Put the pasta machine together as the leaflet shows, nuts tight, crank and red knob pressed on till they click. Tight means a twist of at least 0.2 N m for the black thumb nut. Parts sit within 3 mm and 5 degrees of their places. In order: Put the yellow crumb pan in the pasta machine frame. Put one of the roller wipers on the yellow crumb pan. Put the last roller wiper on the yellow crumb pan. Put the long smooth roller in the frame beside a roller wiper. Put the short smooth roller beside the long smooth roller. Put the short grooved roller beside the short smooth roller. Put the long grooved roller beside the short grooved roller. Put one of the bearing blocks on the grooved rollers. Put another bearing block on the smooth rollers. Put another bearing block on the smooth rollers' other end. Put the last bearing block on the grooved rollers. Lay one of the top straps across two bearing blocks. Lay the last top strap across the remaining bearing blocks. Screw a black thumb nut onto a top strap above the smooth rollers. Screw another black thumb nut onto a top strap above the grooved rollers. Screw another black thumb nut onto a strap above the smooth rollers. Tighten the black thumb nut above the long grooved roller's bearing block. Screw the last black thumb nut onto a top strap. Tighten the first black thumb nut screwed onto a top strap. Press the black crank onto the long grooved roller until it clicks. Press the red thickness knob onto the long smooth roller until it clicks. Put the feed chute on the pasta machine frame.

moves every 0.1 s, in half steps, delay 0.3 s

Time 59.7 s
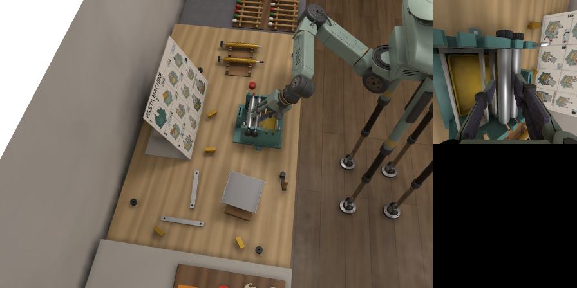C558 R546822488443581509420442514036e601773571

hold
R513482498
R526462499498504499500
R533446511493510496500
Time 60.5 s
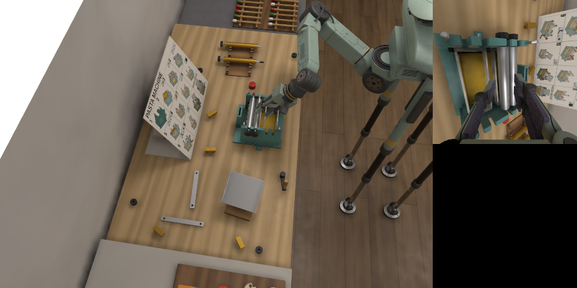C558 R552812491445583509420445523036e605769573

R480482595481530489500
R480488600482530487500
R480492595484530488500
R480498595486532489500
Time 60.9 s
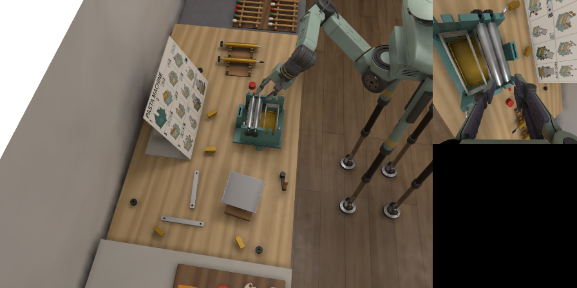C558 R550805509454589507423456547036e614773585

R480502595486532489500
R479508597486532489500
R480510595488532488500
R480516595488532488500e519520519
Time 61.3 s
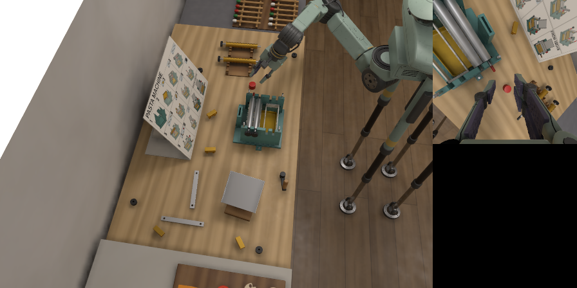C558 R546804530464593505434470569036e622777593

R481520594490532489500e514522515
R480522595491532488500e519502511
R479522597491534488500e522482506
R479520597492534490500
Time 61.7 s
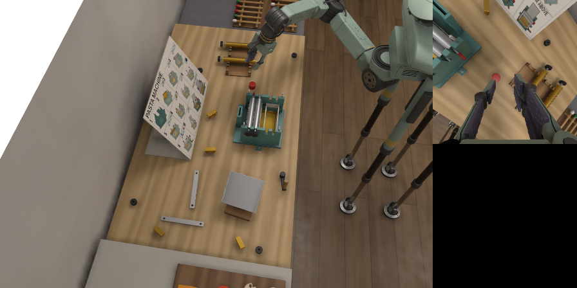C558 R542808551473596504450483585036e626782598

R481520594493532489500
R481522594494532487500
R481524594496534488500
R480524595496534488500
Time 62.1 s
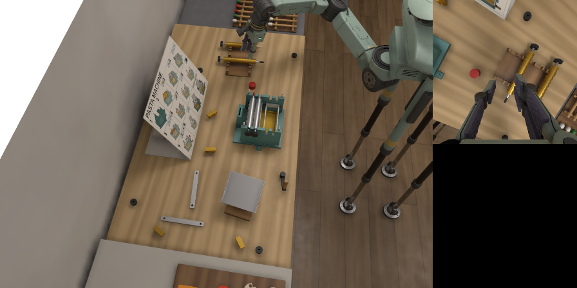C558 R537812572483599502471493596036e629780598

R480522595496534488500
R481526594497534489500
R484530581499530490500
R488540556500520493500
